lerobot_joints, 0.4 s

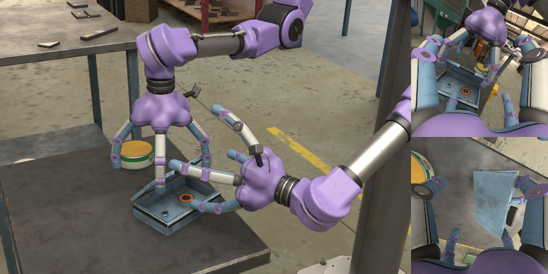R joints 33 0 66 40 -121 -6, 668 -263 108, 0 -3 -100, 68 74 -2, 179, tips 0 -99 179, 99 0 179, 0 99 179, -99 0 179. L joints 32 -12 29 115 -86 67, 628 -158 143, 15 -99 2, -31 -3 95, 195, tips 0 110 179, 110 0 179, 0 -105 181, -110 0 179. Camera 1312 507 683, -64 -62 -45, -70 71 1
{"right_j1.pos": 32.7, "right_j2.pos": -0.3, "right_j3.pos": 65.6, "right_j4.pos": 39.8, "right_j5.pos": -121.4, "right_j6.pos": -5.9, "right_grip.pos": 92, "right_thumb_x.pos": 0.0, "right_thumb_y.pos": -99.4, "right_thumb_z.pos": 179.1, "right_index_x.pos": 99.3, "right_index_y.pos": 0.2, "right_index_z.pos": 178.6, "right_middle_x.pos": 0.3, "right_middle_y.pos": 99.4, "right_middle_z.pos": 178.6, "right_ring_x.pos": -99.0, "right_ring_y.pos": -0.1, "right_ring_z.pos": 178.9, "left_j1.pos": 32.0, "left_j2.pos": -11.9, "left_j3.pos": 28.6, "left_j4.pos": 114.8, "left_j5.pos": -86.3, "left_j6.pos": 66.8, "left_grip.pos": 100, "left_thumb_x.pos": 0.0, "left_thumb_y.pos": 109.8, "left_thumb_z.pos": 178.8, "left_index_x.pos": 109.8, "left_index_y.pos": 0.0, "left_index_z.pos": 178.8, "left_middle_x.pos": 0.3, "left_middle_y.pos": -105.4, "left_middle_z.pos": 180.9, "left_ring_x.pos": -109.8, "left_ring_y.pos": 0.0, "left_ring_z.pos": 178.8}

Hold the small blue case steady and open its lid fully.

{"right_j1.pos": 33.9, "right_j2.pos": 6.0, "right_j3.pos": 66.3, "right_j4.pos": 49.0, "right_j5.pos": -125.2, "right_j6.pos": -5.6, "right_grip.pos": 91, "right_thumb_x.pos": 0.0, "right_thumb_y.pos": -99.3, "right_thumb_z.pos": 179.1, "right_index_x.pos": 98.5, "right_index_y.pos": -0.1, "right_index_z.pos": 178.3, "right_middle_x.pos": 0.1, "right_middle_y.pos": 98.7, "right_middle_z.pos": 178.7, "right_ring_x.pos": -98.9, "right_ring_y.pos": 0.0, "right_ring_z.pos": 178.8, "left_j1.pos": 32.4, "left_j2.pos": -11.8, "left_j3.pos": 27.6, "left_j4.pos": 115.1, "left_j5.pos": -86.4, "left_j6.pos": 66.4, "left_grip.pos": 100, "left_thumb_x.pos": 0.0, "left_thumb_y.pos": 109.8, "left_thumb_z.pos": 178.8, "left_index_x.pos": 109.9, "left_index_y.pos": 0.0, "left_index_z.pos": 178.8, "left_middle_x.pos": -0.7, "left_middle_y.pos": -118.8, "left_middle_z.pos": 175.3, "left_ring_x.pos": -109.9, "left_ring_y.pos": 0.0, "left_ring_z.pos": 178.8}
